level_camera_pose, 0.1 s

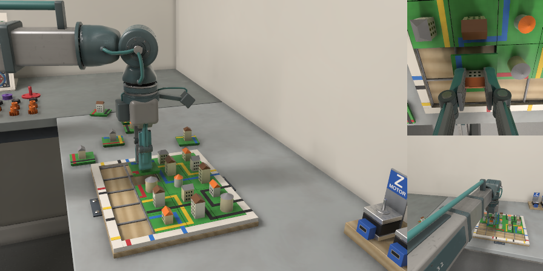R -115 344 710, 0 100 0, 36 0 -93, 20. Base. Camera 404, 1 38 93, 100 -2 0
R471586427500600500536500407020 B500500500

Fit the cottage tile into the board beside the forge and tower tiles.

R471588427500600500536500407000
